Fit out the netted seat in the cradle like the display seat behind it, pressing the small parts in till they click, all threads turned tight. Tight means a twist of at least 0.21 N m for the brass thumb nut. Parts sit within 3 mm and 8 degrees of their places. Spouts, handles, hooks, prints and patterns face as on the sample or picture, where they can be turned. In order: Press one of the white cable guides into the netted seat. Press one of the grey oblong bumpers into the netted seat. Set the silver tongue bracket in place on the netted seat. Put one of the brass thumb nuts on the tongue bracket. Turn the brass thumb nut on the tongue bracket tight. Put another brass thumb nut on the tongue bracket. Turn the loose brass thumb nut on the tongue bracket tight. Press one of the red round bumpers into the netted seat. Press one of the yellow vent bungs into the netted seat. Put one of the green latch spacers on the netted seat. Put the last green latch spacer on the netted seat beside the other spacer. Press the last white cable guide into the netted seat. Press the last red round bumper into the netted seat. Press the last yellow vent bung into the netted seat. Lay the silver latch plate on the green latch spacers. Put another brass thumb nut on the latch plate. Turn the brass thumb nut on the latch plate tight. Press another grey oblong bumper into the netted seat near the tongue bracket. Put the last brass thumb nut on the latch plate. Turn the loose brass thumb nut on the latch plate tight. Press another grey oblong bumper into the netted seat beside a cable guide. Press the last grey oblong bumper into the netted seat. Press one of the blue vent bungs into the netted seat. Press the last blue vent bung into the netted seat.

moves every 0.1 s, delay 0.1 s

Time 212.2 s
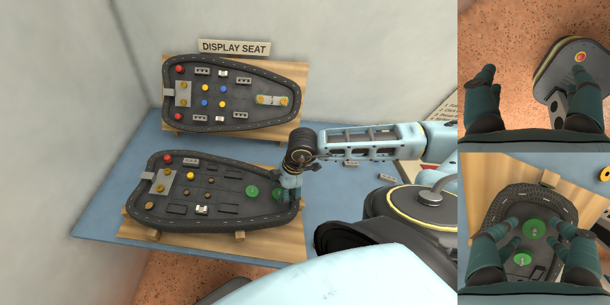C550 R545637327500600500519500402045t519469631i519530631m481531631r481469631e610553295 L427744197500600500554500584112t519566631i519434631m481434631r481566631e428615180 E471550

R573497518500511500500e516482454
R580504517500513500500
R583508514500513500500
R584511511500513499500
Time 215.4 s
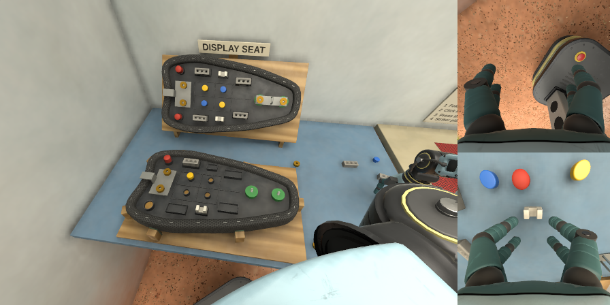C550 R637658326500600500467500406046t519469631i519530631m481531631r481469631e616552273 L427745197500600500554500584112t519566631i519434631m481434631r481566631e428615181 E471550

R499518500
R499515500
R499510500t500506500i500494500m500494500r500505500
R500506499t500504499i500494499m500494499
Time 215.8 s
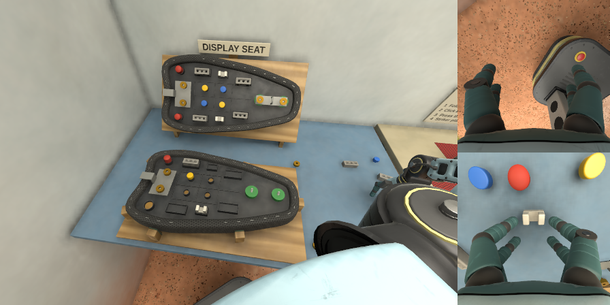C550 R637664326500600500467500406044t519470631i519530631m481530631r481470631e615555277 L426745197500600500554500584112t519566631i519434631m481434631r481566631e428615181 E471550

Rt500518495i500474492m500474493r500526493
Rt500505500i500495500m500496500r500505500
R499499500t500498501i500503501m500498501r500503501
Rt500511497i500482495m500490497r500511497
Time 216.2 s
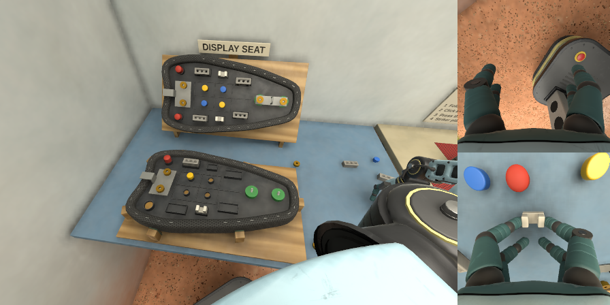C550 R638665326500600500467500406031t519476631i519523630m481517629r481483629e615555277 L426745197500600500554500584112t519566631i519434631m481434631r481566631e428615181 E471550

Rt500527488i500460478m500465480r500535480
Rt500538477i500448458m500453461r500546460
Rt500535481i500451463m500468473r500532473
Rt500529485i500455469m500474480r500526480
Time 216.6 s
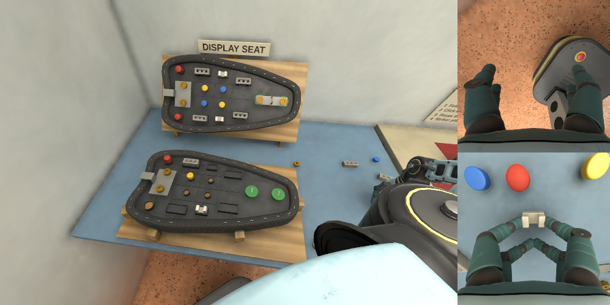C550 R638665326500600500467500406027t519479629i519521631m481505625r481496625e615555277 L426745197500600500554500584112t519566631i519434631m481434631r481566631e428615181 E471550

Rt499526488i500458473m500477484r500523484
Rt499525489i500460475m500479486r500521486
Rt500524490i500461477m500480487r500520487
Rt500523490i500462478m500481488r500519488
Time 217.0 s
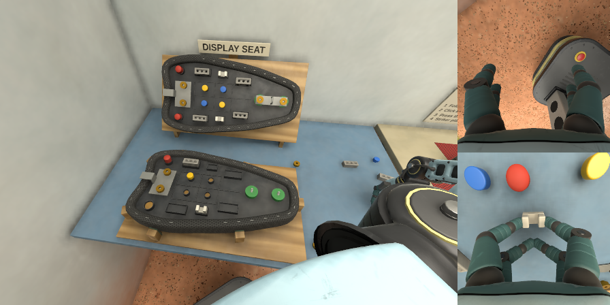C550 R638665326500600500467500406027t518478629i519521631m481505625r481495625e615555277 L427745197500600500554500584112t519566631i519434631m481434631r481566631e428615181 E471550

Rt500522491i500463479m500482489r500518489
R499495500i500464480m500483489r500517489
R499489500t500522492m500483490r500517490
R494479500500499500500t500521492i500464481
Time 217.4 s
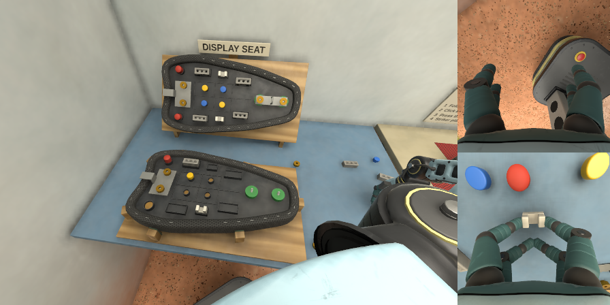C550 R637664326500600500467500406027t518478629i519521631m481505625r481495625e615554277 L426745197500600500554500584112t519566631i519434631m481434631r481566631e428615181 E471550

R486468501500497500500e502485480
R470464504500492500500i500465481m500484490r500516490e502483480
R451467508500485500500e500481483
R436473510500479500500t500520492i500466482m500485491r500515491e499483492
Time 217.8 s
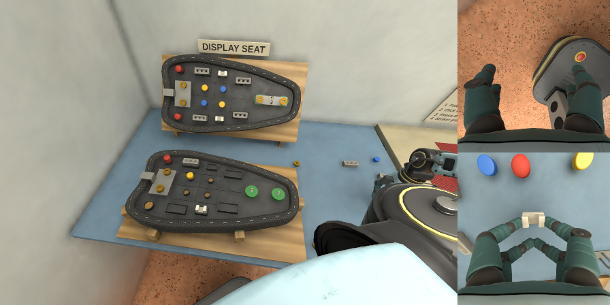C550 R630654327500600500474500403027t518478630i519521631m481505625r481495625e616549271 L426745197500600500554500584112t519566631i519434631m481434631r481566631e428615181 E471550

R426477512500475500500e499489498
R422479513500474500500
R420480513500474500500
R420481512500474501500
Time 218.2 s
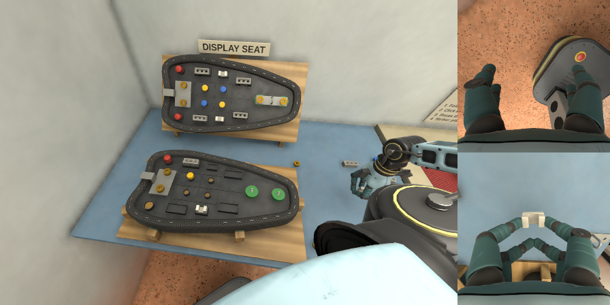C550 R606647331501600500502500400027t518478630i519521631m481505625r481495625e615545271 L427745197500600500554500584112t519566631i519434631m481434631r481566631e428615181 E471550

R420481512500473501500
R420480512500473501500e497509525
R420480512500474501500e495514531
R421480512500474501500e492516537
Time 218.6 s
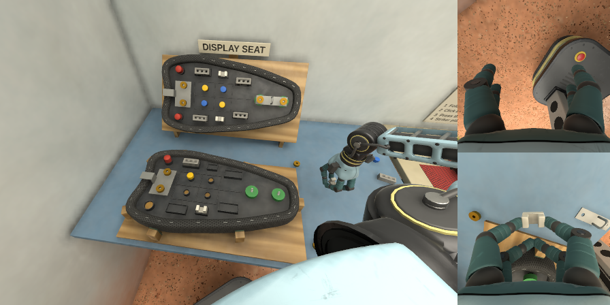C550 R580640335500600500531500405027t518478630i519521631m481505625r481495625e614547279 L427745197500600500554500584112t519566631i519434631m481434631r481566631e428615180 E471550

R421481512500474500500e489518543
R421482512500474500500
R420484512500474501500
R420487512500474501500
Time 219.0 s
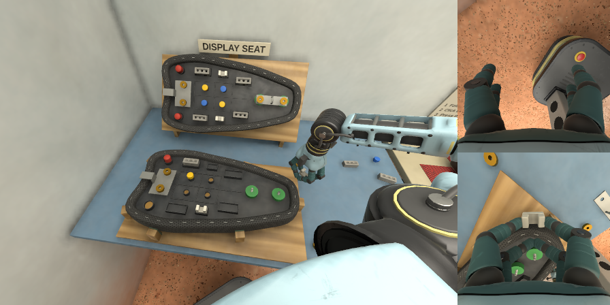C550 R558635339501600500555500416027t518478630i519521631m481505625r481495625e612551290 L427744197500600500554500584112t519566631i519434631m481434631r481566631e428615180 E471550

R420491512500474501500
R420495512500474500500
R419497512500474500500
R419498511500474501500t501520493i499466482e440518551
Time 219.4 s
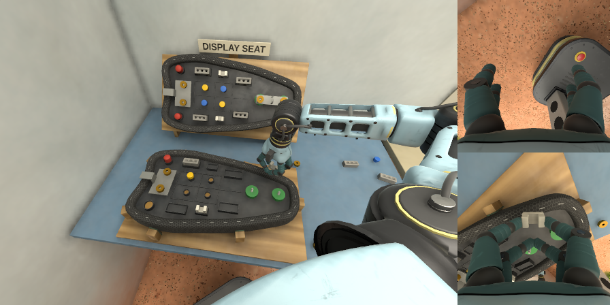C550 R529632344501600500579499439027t518478630i519521631m481505625r481495625e596561313 L427744197500600500554500584112t519566631i519434631m481434631r481566631e428615180 E471550

R418498511500474501500i499466482
R419499511501474501500i499466482
R420499511501474501500i499466482m500486492
R425500511501476501500i499467482r500514492
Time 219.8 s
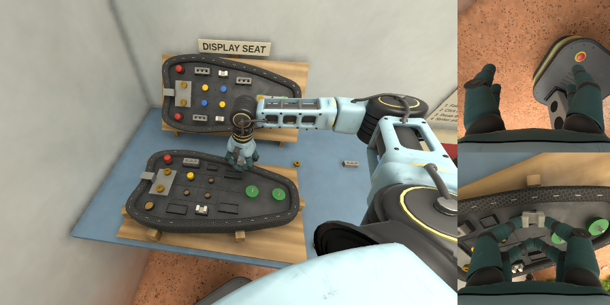C550 R505632348501600499592499461028t519478630i519521631m481505625r481495625e580565324 L427744197500600500554500584112t519566631i519434631m481434631r481566631e428615180 E471550

R434500509501478501500t500519493i499467482
R450506507501484501500i499467483
R469515504501490501500i499467483
R485521502t499520493i499467482r500514491
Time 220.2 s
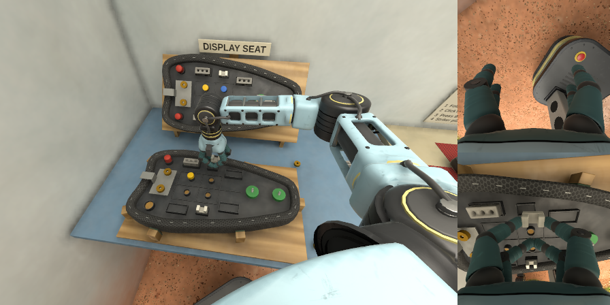C550 R484634351501600500599499484027t519478630i519521630m481505625r481495625e557569331 L427745197500600500554500584112t519566631i519434631m481434631r481566631e429615180 E471550

R495520501i499467482
R499514501
R501509500
Ri499467483
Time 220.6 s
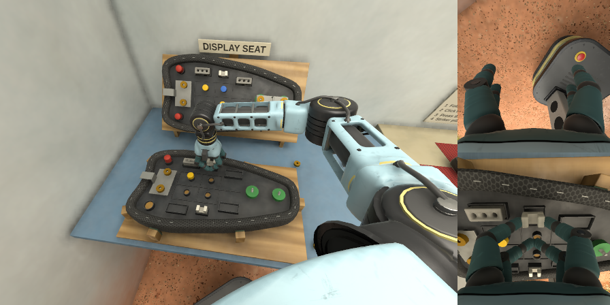C550 R482639351500600500599500486027t518477630i519521630m481505625r481495625e555571331 L427744197500600500554500584112t519566631i519434631m481434631r481566631e428615180 E471550

Ri499467483
Ri499467483
Ri499467483r500514492
Ri499467483
Ri498467483
Ri498467483
Ri498467483
R501499499i498467483
R502499499i498467483
Ri498467483
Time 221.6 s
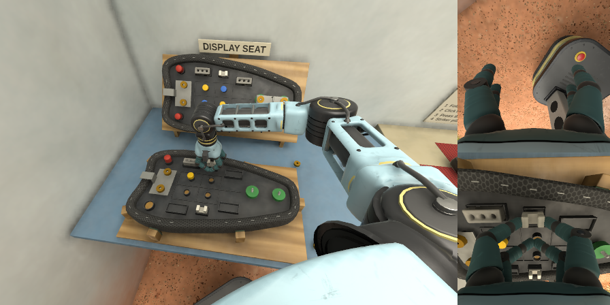C550 R482640351500600500599500486027t518477630i519521630m481505625r481495625e555571331 L427745197500600500554500584112t519566631i519434631m481434631r481566631e428615180 E471550

R502499499i498467483
Ri498467483
Ri498467482
Rt501519493i498467482
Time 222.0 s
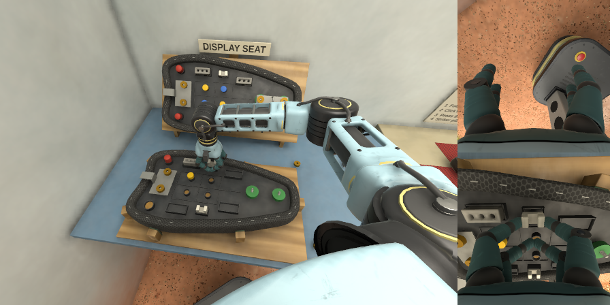C550 R483639351500600500599500486027t518477630i519521630m481505625r481495625e556571331 L427745197500600500554500584112t519566631i519434631m481434631r481566631e428615180 E471550

Ri498467482
R501501499t500520493i498467482
R501502499i498467482
R501503499500501500500i498466482r500515491
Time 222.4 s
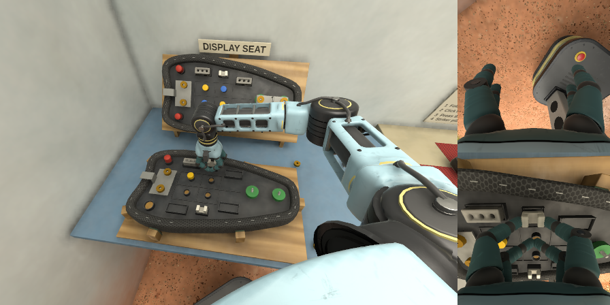C550 R483640351500600500599500486027t519477630i519521630m481505625r481495625e556571331 L427745197500600500554500584112t519566631i519434631m481434631r481566631e428615180 E471550

R501504500i498467482
R501505500i498467482
R501506499i498467482r500514492
R501506499i498467482
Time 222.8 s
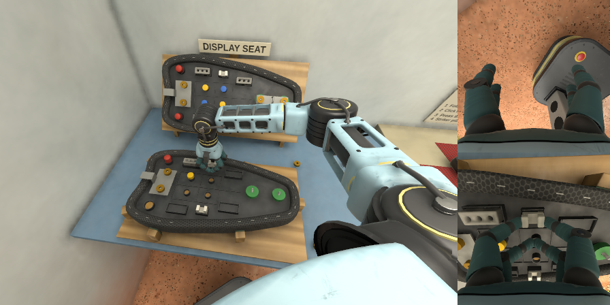C550 R483641351500600500599500485028t518477630i519521630m481505625r481495625e555572331 L427745197500600500554500584112t519566631i519434631m481434631r481566631e428615180 E471550

R500505499i498467482
R500504499i498467483
Ri498467483
Ri498467482
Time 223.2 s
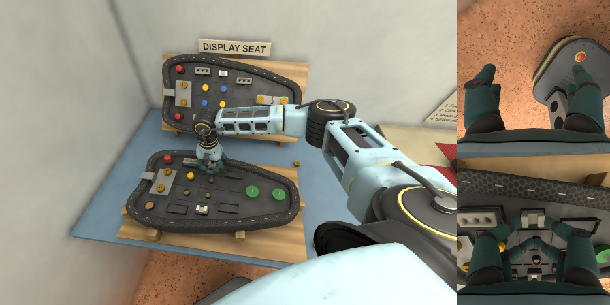C550 R483643351500600500599500485027t518477630i519521630m481505625r481495625e555572331 L427745197500600500554500584112t519566631i519434631m481434631r481566631e428615180 E471550

Ri498467482
Ri498467483
Ri498467483
Rt500529487i498457471m500475482r500525482
R501502499t500535481i498451460m500469473r500531473
R501504499t500537480i499449458m500467471r500534471
R501507499i498450458m500467472r500533471
R501509500i498450458
R501512500i498450459
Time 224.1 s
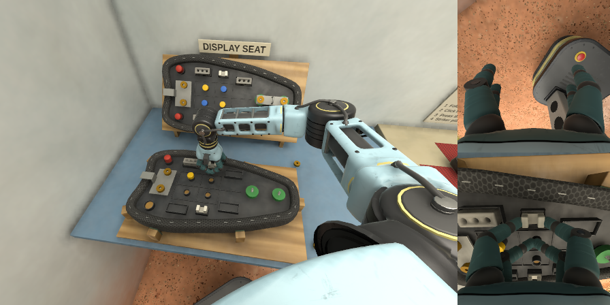C550 R483643352500600501599500485026t518478630i519520630m481504625r481495625e555573331 L427745197500600500554500584112t519566631i519434631m481434631r481566631e428615180 E471550

R501513500i498450459r500533472
R501513500t500537479i500450461r500533471
hold
R502513500t500538478i500449459m500467470r500534469
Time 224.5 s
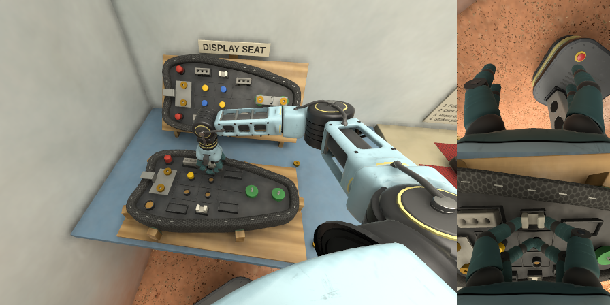C550 R482644352500600502599501485026t518478629i519520630m481504625r481495625e554573332 L427745198500600500554500584112t519566631i519434631m481434631r481566631e428615181 E471550

hold
Ri500449458m500466469
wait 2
R502509500
R502505500t500530485i500457472m500472478r500528478
R501502500t500511497i500483494m500489494r500511494
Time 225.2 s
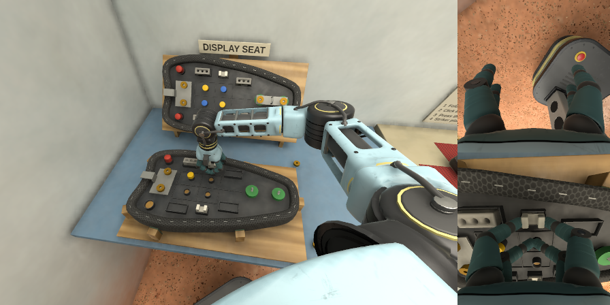C550 R483644352500600502599500485026t518478629i519520630m481504625r481495625e554573332 L427745198500600500554500584112t519566631i519434631m481434631r481566631e428615181 E471550

R501499500t500499500i500501500m500501500r500499500
R502498500t500497500i500503500m500503500r500497500
Rt500495500i500504500m500504500r500496500
Rt500493501i500506501m500515503r500485503
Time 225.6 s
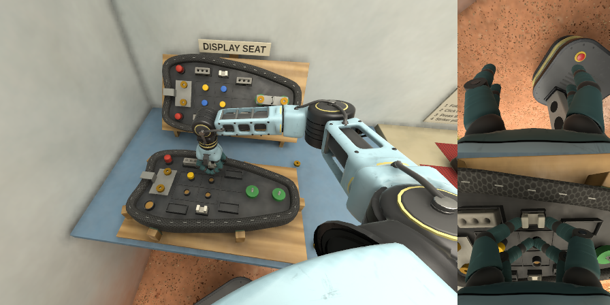C550 R483643351500600501599500485033t518475630i519523630m481507626r481492626e555573331 L427744197500600500554500584112t519566631i519434631m481434631r481566631e428615180 E471550

R501499499t500493501m500517504r500483504
Rt500498501i500503501m500516504r500484504
R500498499t500502501m500510503
R500493499m500506501r500494501
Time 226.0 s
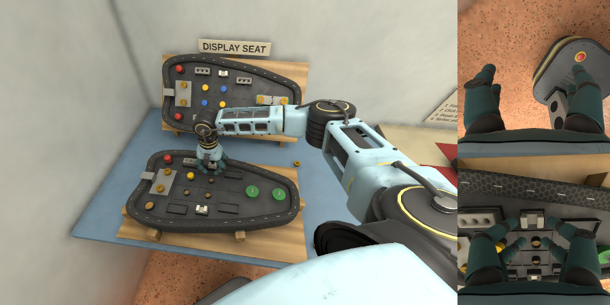C550 R483643351500600500599500485043t518469631i519528631m481522629r481478629e555573331 L427744197500600500554500584112t519566631i519434631m481434631r481566631e428615180 E471550

R502485499t500503500i500499500m500503501r500498501
R509475498500501500500t500504499i500492498m500494499r500507499
R519468496500502500500t500501499i500498499m500499500r500501500
R537473493500506500500t501500500i500501500m500501500r500499500
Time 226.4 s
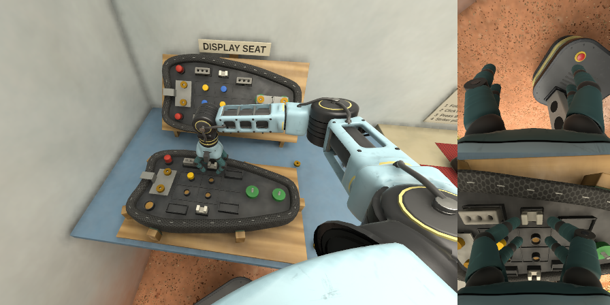C550 R484638351500600500599500484036t518473631i519525630m481525630r481476630e559570331 L427744197500600500554500584112t519566631i519434631m481434631r481566631e428615180 E471550

R555484490500510500500t500499501i500503501m500503501
R569495488499514500500
R577500486499516500500
R581502485499517499500
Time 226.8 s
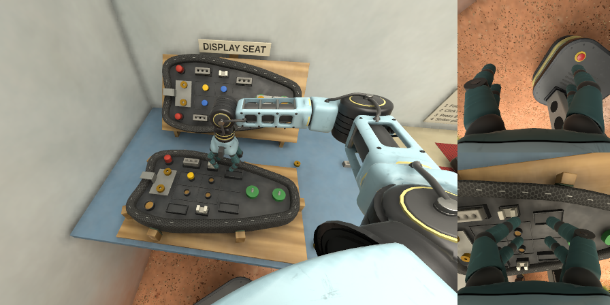C550 R501633348499600501596501473039t518472631i519527631m481527631r481474631e578566326 L427744197500600500554500584112t519566631i519434631m481434631r481566631e428615180 E471550

R582502485499517499500
R581503485499517499500
R581503484499517499500
R582503484500517499500
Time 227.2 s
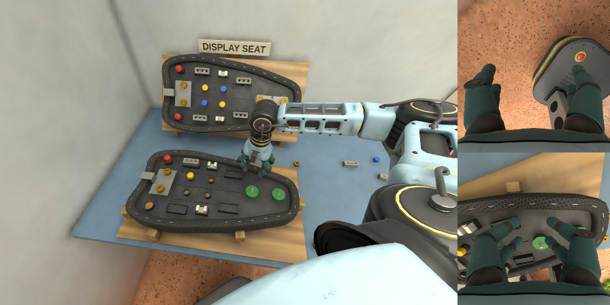C550 R527634344499600500590501456039t518473631i519527631m481527631r481473631e598561311 L427744197500600500554500584112t519566631i519434631m481434631r481566631e428615180 E471550

R582503484500517499500
R581503485500517499500e537476440
R581504485499517499500e529477439
R580506485499516500500
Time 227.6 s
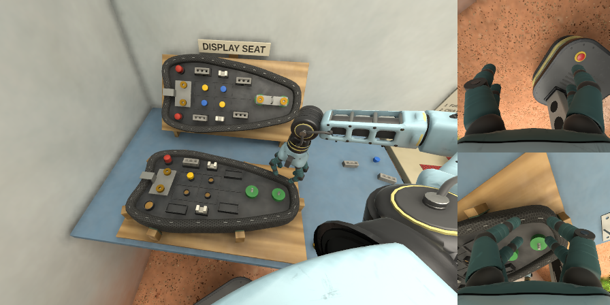C550 R550635340500600501581501441039t518473631i519527631m481527631r481473631e608554297 L427744197500600500554500584112t519566631i519434631m481434631r481566631e428615180 E471550

R580508485499516500500
R579509485500517499500
R579509486500517499500
R580509486500517499500e504489463
